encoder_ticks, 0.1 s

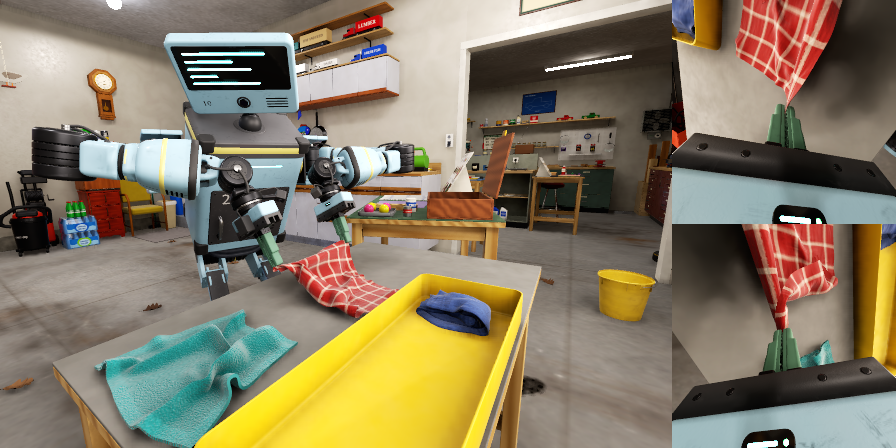R joints 128 39 -101 118 67 -63 -24, 523 -92 99, 38 25 -89, 85 29 44, 1. L joints 125 39 -99 136 58 -91 29, 449 147 99, 46 7 -88, -82 -34 -46, 2. Torso joints 296. Base. Camera 1165 -348 302, -83 54 -18, 55 84 -2
3500,2488,902,3395,2810,1326,1772,1,3473,2494,919,3591,2704,1012,2375,2,296,0,0,2048

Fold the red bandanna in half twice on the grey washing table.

3471,2522,875,3470,2748,1320,1825,1,3429,2462,890,3631,2659,988,2450,0,296,0,0,2048
